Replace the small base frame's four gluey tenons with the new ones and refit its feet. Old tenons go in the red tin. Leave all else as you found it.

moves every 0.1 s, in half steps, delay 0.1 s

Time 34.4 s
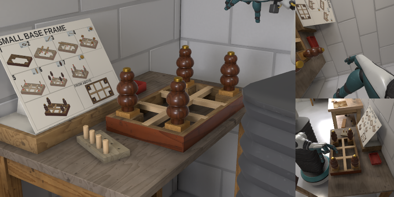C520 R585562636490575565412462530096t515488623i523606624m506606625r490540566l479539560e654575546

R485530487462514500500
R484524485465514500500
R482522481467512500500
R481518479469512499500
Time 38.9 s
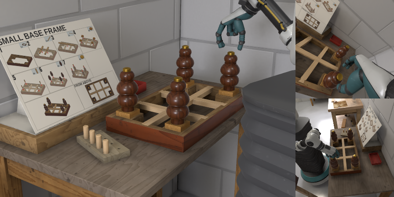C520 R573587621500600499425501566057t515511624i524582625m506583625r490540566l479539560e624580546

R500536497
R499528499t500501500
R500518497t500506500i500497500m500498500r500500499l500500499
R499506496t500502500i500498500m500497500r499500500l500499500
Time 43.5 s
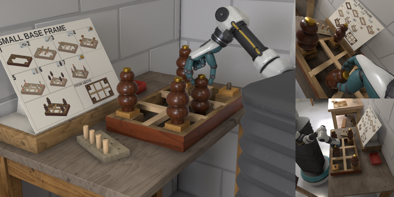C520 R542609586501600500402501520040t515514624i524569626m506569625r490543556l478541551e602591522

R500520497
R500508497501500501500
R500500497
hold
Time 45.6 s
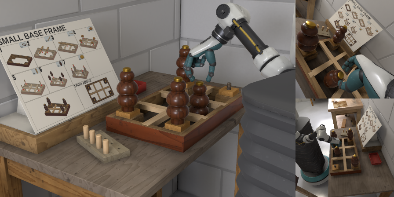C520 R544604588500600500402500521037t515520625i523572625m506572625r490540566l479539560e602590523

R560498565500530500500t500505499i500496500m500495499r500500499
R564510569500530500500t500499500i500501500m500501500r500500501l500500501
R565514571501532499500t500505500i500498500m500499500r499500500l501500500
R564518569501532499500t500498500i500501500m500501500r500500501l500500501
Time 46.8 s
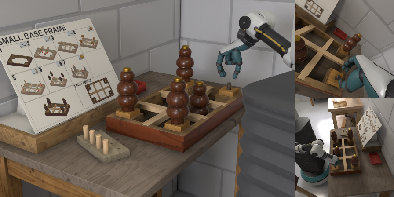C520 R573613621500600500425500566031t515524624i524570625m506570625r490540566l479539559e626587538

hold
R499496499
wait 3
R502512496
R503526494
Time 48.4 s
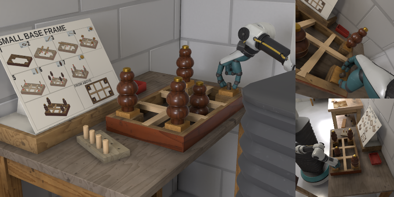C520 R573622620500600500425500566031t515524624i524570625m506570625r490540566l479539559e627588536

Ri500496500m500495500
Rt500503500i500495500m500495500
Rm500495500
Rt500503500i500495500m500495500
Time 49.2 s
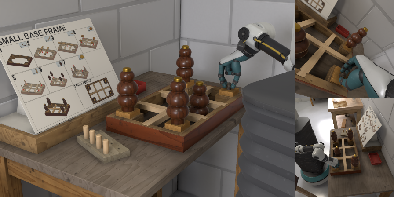C520 R573622620500600500425500566012t516531624i524559625m506557625r490540566l479539559e627588536

Rt500502499i500499499m500499499
Rt500508498i499498499m500498498r500500498l500500499
Rt501515496i499496498m500496497r500500497l500500497
Rt501514496i499494498m499494497
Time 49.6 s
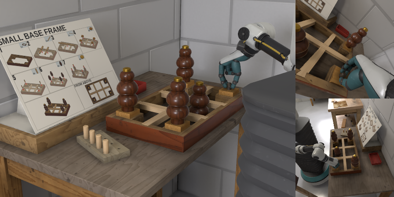C520 R573622620500600500425500566010t515531624i524557625m506556625r490540566l479539559e626588536

Rt501513496i499493497m499493497r500500497l501500497
Rr500500497
R499496499500502500500t501510497i498494498m500495498l501501498
R499494499500516500500t500508498i498495499m500497499r500500497l500500498
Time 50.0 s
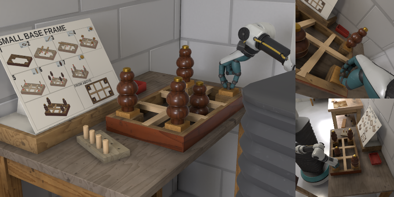C520 R573622620500600500425500566007t516533624i524556625m506554625r490540562l479539556e627588535

R497492497500530500500l500500498
R499492496500536500500r500501497l500500498
R499492496500538500500m500496498l500501498
R500494497501538499500
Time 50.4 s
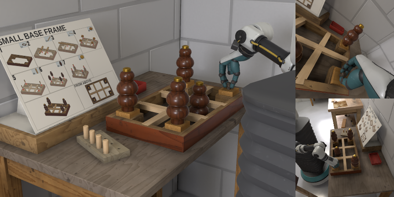C520 R573622620500600499437501578008t515533624i523557626m506555625r490540559l479540553e624590533

R500494497501538499500r500501498l500501499
R500494497500538500500
R499494499500538500500
R499496499501538499500t502509497r499502499l500501499
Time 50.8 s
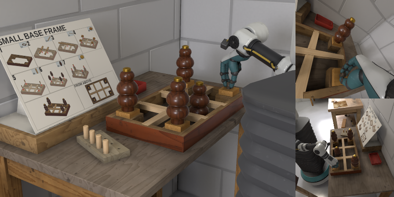C520 R573621620500600499462501592008t515533624i523557626m506555625r490541557l478541552e619591529

R500496497501532499500
R500494497500506500500
R500494497500478500500
R500494497500464500500
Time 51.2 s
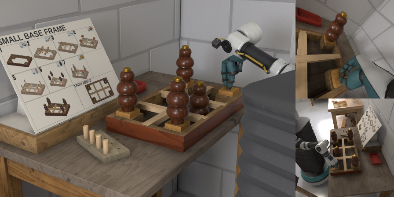C520 R573621620500600499479501598008t516533624i523557626m506555625r490543556l478542551e615591528

R500494497500462500500
R500494497500462500500
R500494497500462500500
R497494497500462500500
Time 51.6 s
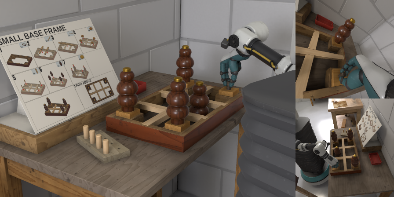C520 R573621620500600499454501589008t516533624i523557626m506555625r489543556l478542551e620591530

R499494499501462501500
R500494497501462501500
R500494497500464500500
R500494497500478500500
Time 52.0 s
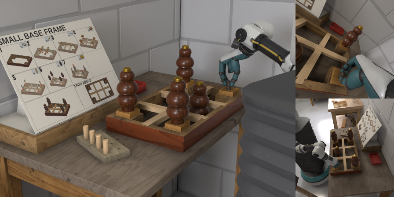C520 R573620620500600500431500573008t516533624i523557626m506555625r489543556l478542551e625589534

Rt500509498i499494498m500497499
hold
hold
R500494497500516500500
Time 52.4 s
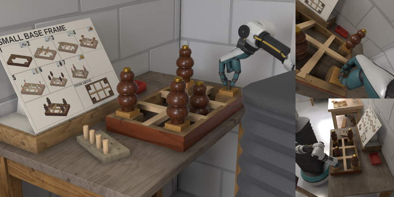C520 R573620620500600500424500566008t515533624i523557626m506555625r489543556l478542551e627588536

R500492497500530500500
R500492497500538500500
R499492499500538500500
R499490499500538500500
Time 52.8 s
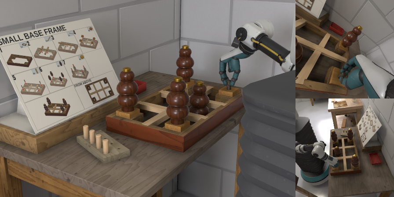C520 R573619620500600500437500578008t515533624i524557626m506555625r489543556l478542551e624590533

R499490499500538500500
R500490497501538499500
R500490497501538499500
R499490496500538500500
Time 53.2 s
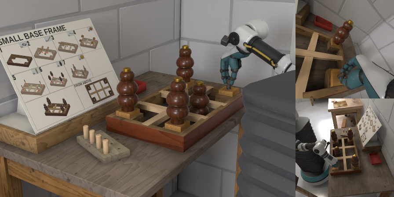C520 R573618621500600500461500592008t515533624i524557626m506555625r489543556l478542551e619591530

R499492496500532500500
R500492497501506499500
R500492497501478499500
R500490497500464500500
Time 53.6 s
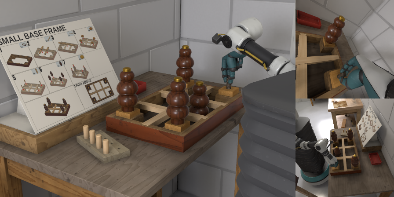C520 R573617620500600500479500598008t515533624i524557626m506555625r489543556l478542551e615591528

R500490497500462500500
R499490499500462500500
R499490499500462500500
R500490497500462500500
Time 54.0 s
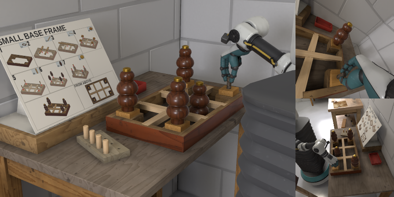C520 R573616620500600500454500589008t515533624i524557626m506555625r489543556l478542551e620590531

R500490497500462500500
R500490497500462500500
R500492497499464501500
R500492497499478501500
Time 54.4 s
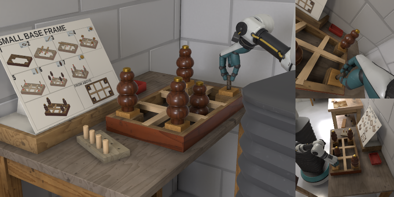C520 R573615620501600500431500573008t515533624i524557626m506555625r489543556l478542551e625588536

R500490497
R499490496
hold
hold
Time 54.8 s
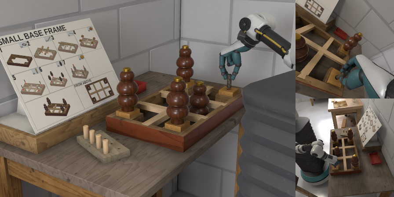C520 R573614620500600499425501566008t515533624i524557626m506555625r489543556l478542551e627587538

hold
R500476500
R499452499
R500428497
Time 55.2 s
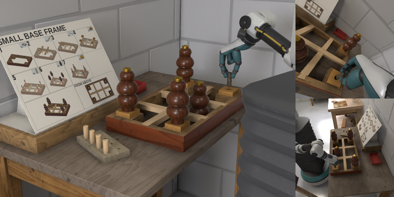C520 R573611621500600499425500566008t515533624i524557626m506555625r489543556l478542551e627587538

R500414497
R500398497
R499394496
R500392497
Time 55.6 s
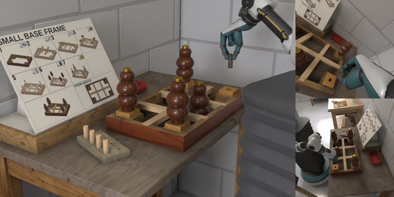C520 R573593620500600500425500566008t515533624i524557626m506555625r489543556l478542551e626582543

R499398499
R500414497
R499432496
R500458497
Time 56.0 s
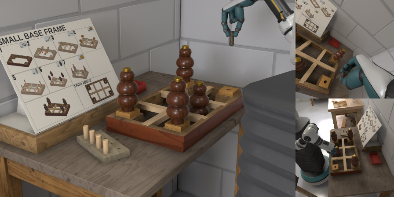C520 R573573620500600500425500566008t515533624i524557626m506555625r489543556l478542551e622575551

Ri499493497
hold
hold
hold
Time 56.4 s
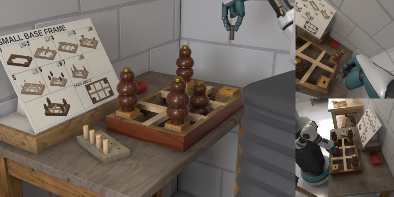C520 R573570621500600499425500566008t515533624i524556625m506555625r489543556l478542551e621573553

B500499505
R499496496 B501498514
B502496525
B503495535
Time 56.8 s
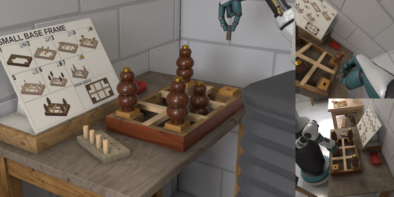C520 R569570620500600499423500564008t515533624i524556625m506555625r489543556l478542551e620573554

B503494544
B504492552
B504491560
B505490565
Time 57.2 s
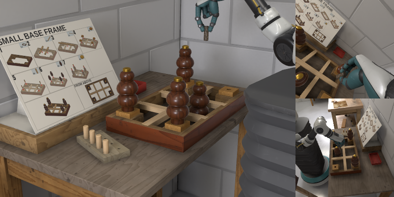C520 R547570618500600499415501552008t515533624i524556625m506555625r489543556l478542551e608573559

B505490571
B506489574
B506489577
B506489577
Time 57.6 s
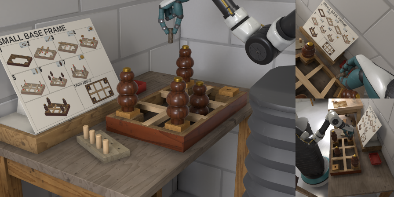C520 R515570608500600499405501532008t515533624i524556625m506555625r489543556l478542551e588573564

B506488579
B506488577
B506489574
B505490570
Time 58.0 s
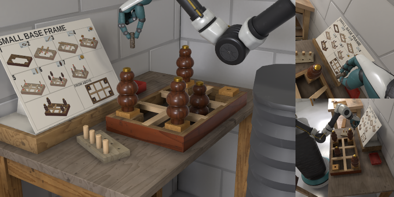C520 R484570590501600500400501508008t515533624i524556625m506555625r489543556l478542551e565573564

B504491563
B504492557
B504493550
B503494542
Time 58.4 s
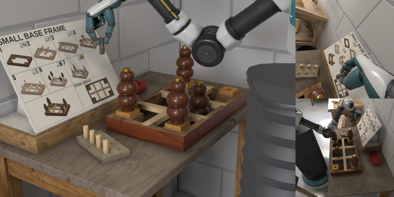C520 R463570571501600500401501489008t515533624i524556625m506555625r489543556l478542551e547573560

B502495533
B502496523
Rt502509498 B501498512
hold
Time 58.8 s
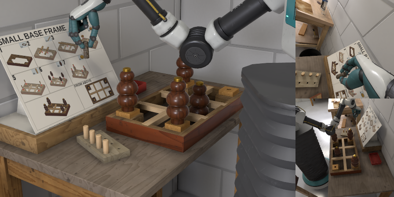C520 R454570560501600500402501480008t515533624i524556625m506555625r489543556l478542551e537573557

hold
hold
hold
hold
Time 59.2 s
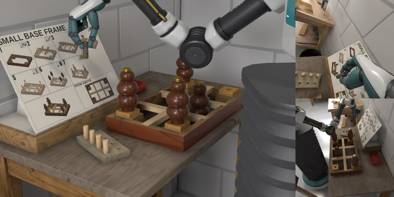C520 R454570560501600500402500480008t515533624i524556625m506555625r489543556l478542551e537573557

R501474499
R501450501501500501500
R500424508
R498412518501502501500
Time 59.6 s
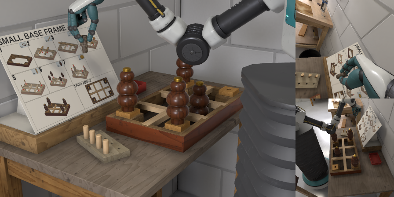C520 R454564561500600500402500480008t515533624i524556625m506555625r489543556l478542551e535570557

R494406532504502502500
R490406548506504500500
R488416563506504500500
R486426576507506502500
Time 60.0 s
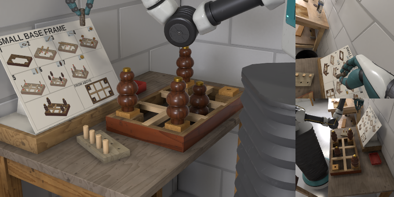C520 R452545569500600503402500482008t515533624i524556625m506555625r489543556l478542551e527558559

R487440586510506502500t502510497
R489452592511506503500t502512496i498493497
R492466597511508503500t502513496i498492497m500496498
R496478602513508502500t502513496i498491497m500495498
